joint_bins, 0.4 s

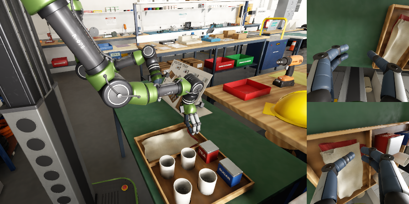R joints -16 17 70 15 -85 95, 550 -116 68, 8 -42 -90, 17 -89 43, 14, tips 0 -16 146, 12 15 147, -12 15 147. L joints -8 -7 113 37 -90 115, 424 103 167, 0 0 -100, 19 -98 0, 45, tips 0 31 145, 12 -30 147, -12 -31 147. Torso joints 816. Base. Camera 254 -704 579, 16 87 -47, 98 -21 -4

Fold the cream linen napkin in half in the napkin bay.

129 143 86 126 153 122 28 128 128 128 128 128 128 128 128 128 129 127 129 128 127 127 90 128 128 128 128 128 128 128 128 128 128 128 128 128
